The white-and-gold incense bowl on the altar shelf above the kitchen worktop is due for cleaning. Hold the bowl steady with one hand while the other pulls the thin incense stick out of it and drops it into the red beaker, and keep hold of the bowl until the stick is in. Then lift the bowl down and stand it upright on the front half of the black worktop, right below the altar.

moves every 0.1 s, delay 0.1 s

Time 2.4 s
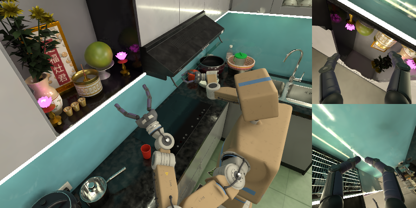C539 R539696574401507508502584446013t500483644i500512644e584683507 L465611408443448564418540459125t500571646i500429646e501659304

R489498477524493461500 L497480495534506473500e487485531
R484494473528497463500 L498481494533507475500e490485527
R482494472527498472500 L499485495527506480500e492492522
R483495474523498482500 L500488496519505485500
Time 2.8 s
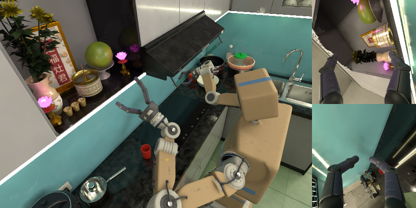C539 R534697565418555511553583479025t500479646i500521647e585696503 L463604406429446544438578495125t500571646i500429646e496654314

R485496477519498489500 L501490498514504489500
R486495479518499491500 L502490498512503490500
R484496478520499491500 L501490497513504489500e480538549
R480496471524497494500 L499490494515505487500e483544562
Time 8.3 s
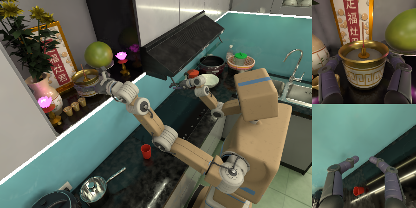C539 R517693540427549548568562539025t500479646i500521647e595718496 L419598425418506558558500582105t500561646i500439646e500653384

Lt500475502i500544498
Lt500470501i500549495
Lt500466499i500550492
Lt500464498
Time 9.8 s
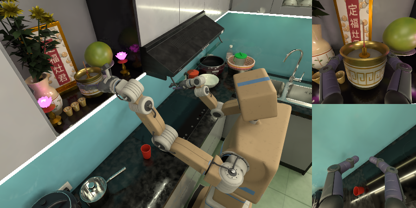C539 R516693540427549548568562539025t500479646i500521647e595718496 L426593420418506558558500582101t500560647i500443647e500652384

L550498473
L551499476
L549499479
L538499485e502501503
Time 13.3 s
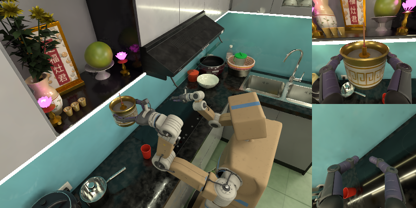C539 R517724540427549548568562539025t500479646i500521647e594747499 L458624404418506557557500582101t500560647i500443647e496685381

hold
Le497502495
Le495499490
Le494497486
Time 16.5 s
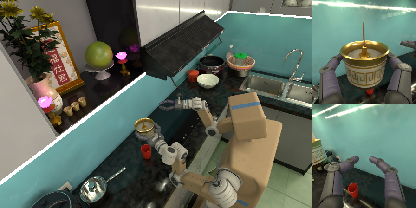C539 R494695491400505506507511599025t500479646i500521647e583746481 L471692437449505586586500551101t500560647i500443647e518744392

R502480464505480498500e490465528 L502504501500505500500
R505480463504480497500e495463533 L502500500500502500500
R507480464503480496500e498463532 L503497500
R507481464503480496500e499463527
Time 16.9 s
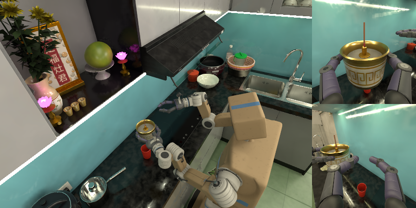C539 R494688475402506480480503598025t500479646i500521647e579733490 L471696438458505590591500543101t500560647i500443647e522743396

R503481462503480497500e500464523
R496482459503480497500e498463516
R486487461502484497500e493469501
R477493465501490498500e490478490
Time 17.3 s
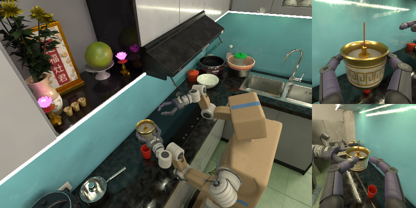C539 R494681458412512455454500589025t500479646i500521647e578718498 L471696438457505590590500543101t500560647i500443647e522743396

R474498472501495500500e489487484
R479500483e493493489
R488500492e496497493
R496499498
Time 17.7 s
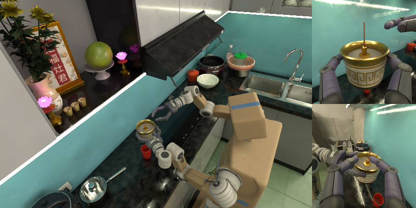C539 R485680446417515446445499584025t500479646i500521647e574711493 L471696438457505590590500543101t500560647i500443647e522743396

R500499500
hold
hold
hold
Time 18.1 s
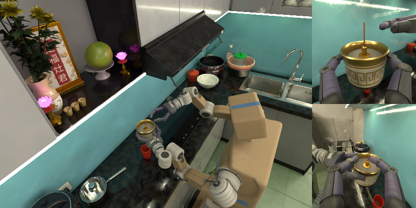C539 R483680446417514446446499584025t500479646i500521647e573712492 L471696438457505590590500543101t500560647i500443647e522743396

hold
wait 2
R499499502
R494499503499499500500
R487500502
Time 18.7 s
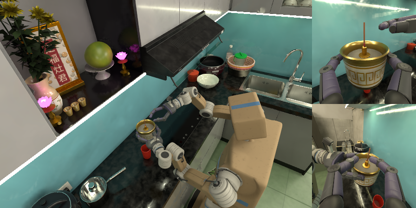C539 R482680446417514446446499584025t500479646i500521647e573711492 L471696438457505590590500543101t500560647i500443647e522743396

R482500500
R481501496
R484501493
R489501492
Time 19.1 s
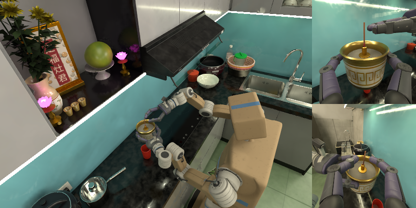C539 R475681445417514445445500583025t500479646i500521647e572708490 L471696438457505590590500543101t500560647i500443647e522743396

R494499494
hold
hold
hold
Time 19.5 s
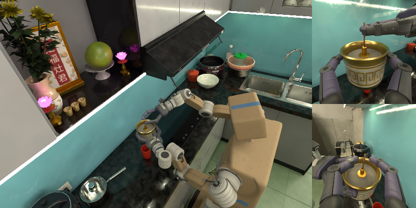C539 R471681443417514446445500584025t500479646i500521647e571706488 L471696438457505590590500543101t500560647i500443647e522743396

R502499500
Rt500504500i500495500
hold
R502498500i500495500
Rt500504501i500495500
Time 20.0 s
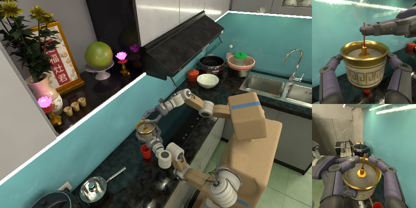C539 R471682444417514446445500584018t500482646i500517647e571706488 L471696438457505590590500543101t500560647i500443647e522743396

Rt500504501i500495500
Rt500504500i500495500
Rt500506500i500495500
Rt500506500i500495500
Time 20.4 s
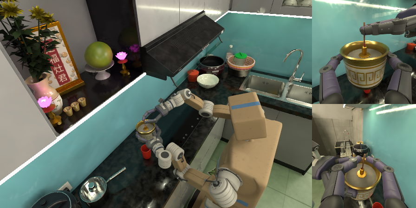C539 R471681444417514446445500584009t500487646i500512647e571706488 L471696438457505590590500543101t500560647i500443647e522743396

Rt500505500i500495500
Rt500506500i500495500
Rt500503499i500496499
Rt500505497i500492496
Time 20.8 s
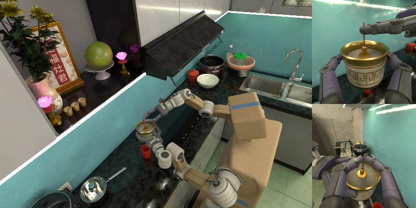C539 R471681444417514446445500584001t500492647i500509648e571706488 L471696438457505590590500543101t500560647i500443647e522743396

Rt500506496i500489494
hold
Rt500508497i500489496
Ri500490496
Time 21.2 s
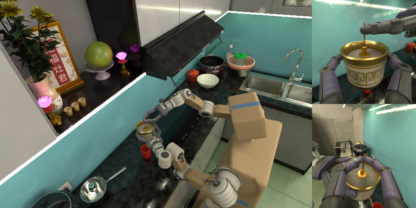C539 R471681444417514446445500584000t500492646i500508646e571706488 L471696438457505590590500543101t500560647i500443647e522743396

hold
hold
R502496500
R502492500
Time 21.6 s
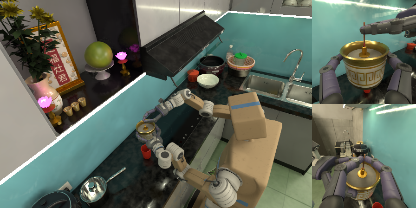C539 R471681444417514446445500584000t500492646i500508647e571706488 L471696438457505590590500543101t500560647i500443647e522743396

R503485499
R503480500
R503475501
R505474507500501499500
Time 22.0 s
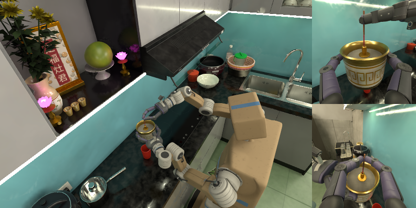C539 R471676444417514446445500584000t500492646i500508647e571701487 L471696438457505590590500543101t500560647i500443647e522743396

R510478523500503499500
R516486541500504498500
R519495553501505498500
R520502554501506498500
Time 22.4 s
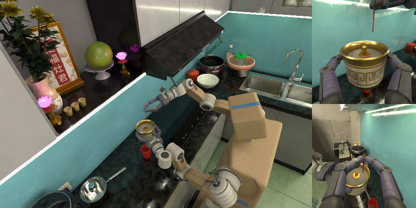C539 R475668455415516449449501586000t500492646i500508647e573694491 L471696438457505590590500543101t500560647i500443647e522743396

R517518546501506497500
R512533534501507496500
R505547518501507496500
R501554506501506497500
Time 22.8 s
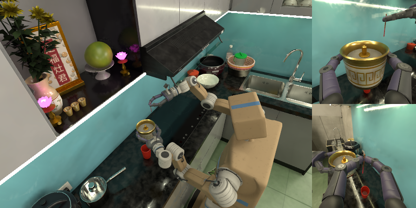C539 R480678473412520458457502590000t500492646i500508647e577700501 L471696438458505590591500543101t500560647i500443647e522743396

R498557498501505497500
R498558496501505497500e508545498
R498556496501506497500
R498557497501506497500
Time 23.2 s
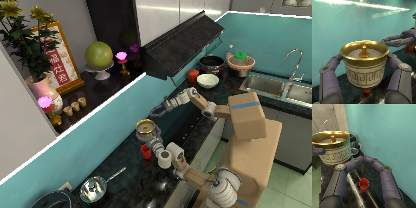C539 R478702473410524465464502593000t500492646i500508647e580720501 L471696438458505590591500543101t500560647i500443647e522743396

R498557496501505497500 L502497499
R498556496501505498500
R496556496501506498500
R494554495501507497500
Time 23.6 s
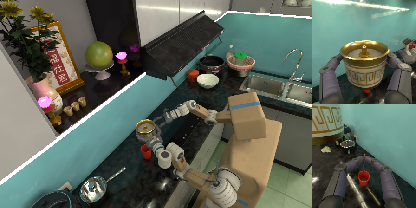C539 R477726472408528472472502596000t500492646i500508647e585737497 L471696438457505590590500543101t500560647i500443647e522743396

R490552492501507497500
R484550489502508497500e501515482
R477542486502509496500e492504479
R474533485502510496500e484496476
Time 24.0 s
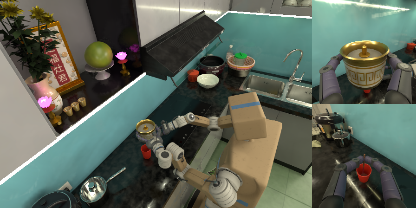C539 R471748469407534482482501598000t500492646i500508647e588747491 L471696438457505590590500543101t500560647i500443647e522743396

R478521486501508497500e483492478
R485511490501506498500
R493503495
hold
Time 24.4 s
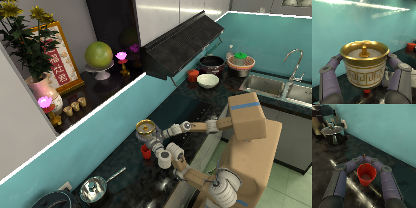C539 R462757464408538492491501600000t500492646i500508647e583745482 L471696438457505590590500543101t500560647i500443647e522743396

hold
hold
hold
hold
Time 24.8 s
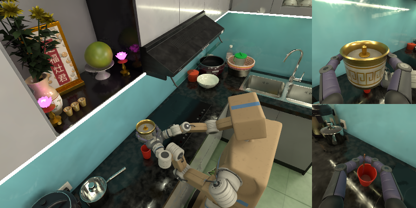C539 R462757464408538492492500600000t500492646i500508647e582745481 L471696438457505590590500543101t500560647i500443647e522743396

hold
R502497500
hold
hold
hold
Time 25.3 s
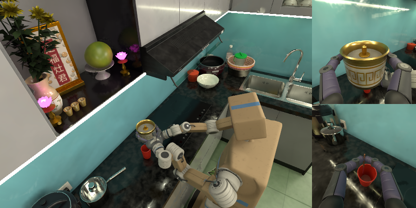C539 R462757464408538492492500600000t500492646i500508647e582745481 L471696438457505590590500543101t500560647i500443647e522743396

R499501502
R496505504
R493513506500500501500
R493521507
R496525505
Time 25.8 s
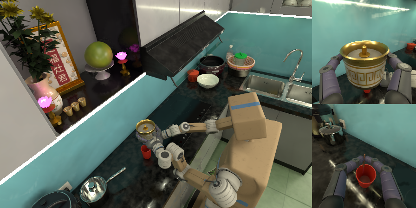C539 R460759466408538492492500600000t500492646i500508647e581743481 L471696438457505590590500543101t500560647i500443647e522743396

R500524502i500488495
R503518500501500500500
R503511500
R502504500
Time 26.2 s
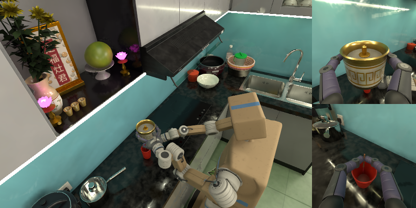C539 R458769467408537492492500600000t500492646i500508647e581744478 L471696438457505590590500543101t500560647i500443647e522743396

R502500500
hold
hold
hold
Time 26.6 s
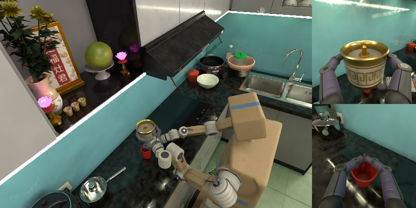C539 R458771467408537492491500600000t500492646i500508647e581744478 L471696438457505590590500543101t500560647i500443647e522743396

hold
R503498500
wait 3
Rt500504499i500494498
R502499500t500499500i500499500
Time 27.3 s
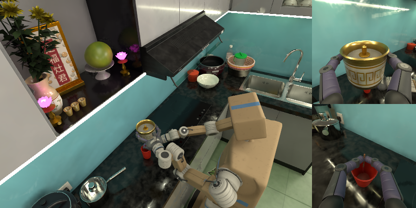C539 R459771467408537492492500600000t500492646i500508647e581744478 L471696438457505590590500543101t500560647i500443647e522743396

Rt500498500i500502500
Rt500496500i500504500
Rt500490499i500511499
Rt500479499i500522499
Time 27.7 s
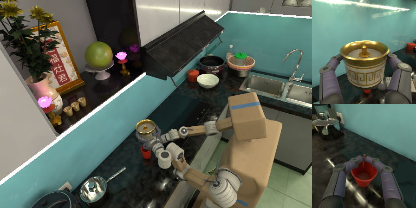C539 R458771467408537492492500600005t500489647i500511647e581744478 L471696438457505590590500543101t500560647i500443647e522743396

Rt500472500i500530500
Rt500465500i500536500
Rt500470500i500531500
hold
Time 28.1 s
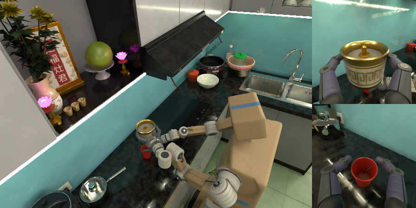C539 R458771467408537492492500600072t500455647i500543647e581744478 L471696438457505590590500543101t500560647i500443647e522743396

hold
hold
hold
hold
R505492501t500494500i500506500 L500498500499498499500
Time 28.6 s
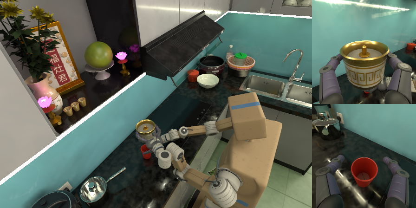C539 R458771467408537492492500600099t500442646i500558647e581744478 L471696438457505590590500543101t500560647i500443647e522743396

R508485502t500485500i500516500 L496500501498495498500
R517475505 L491503501496491497500
R527469508t500492500e518511523 L487507502494486497500
R540472513t500497500 L485510501494483497500
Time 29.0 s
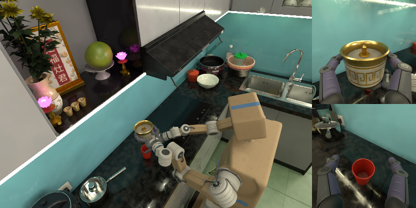C539 R463765468408537493492500600126t500427646i500573647e583746481 L467698438450511586586499551101t500560647i500443647e521744394

R548479515 L484512500496482499500
R550483516 L485516499498481500500
R547485515 L485521498499481502500
R535489511e522507515 L486529494500481505500e522528485
